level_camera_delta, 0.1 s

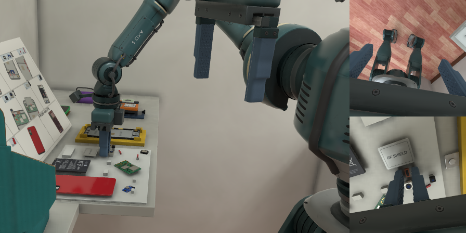R -151 402 896, 0 100 0, 5 0 100, 15. L 73 99 468, 0 100 0, -45 0 90, 110. Camera 421, 2 31 95, 100 -8 0

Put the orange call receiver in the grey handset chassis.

R500500500500500500492 L500500500
